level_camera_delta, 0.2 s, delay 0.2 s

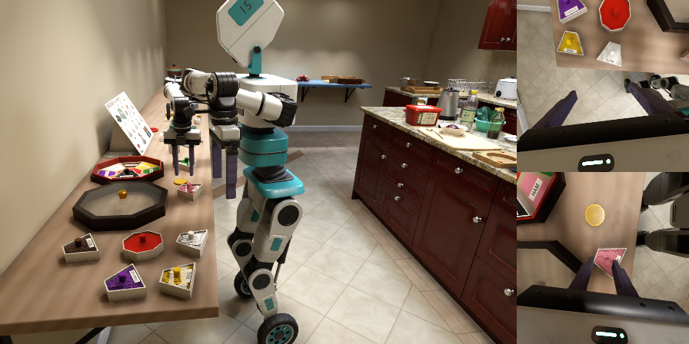R -267 492 1201, 0 100 1, 100 0 2, 45. L -80 367 826, 0 100 0, -35 0 94, 128. Base. Camera 587, 1 37 93, 100 -4 0

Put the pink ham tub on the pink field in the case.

R516507494498512500500 L500500500 B500500500
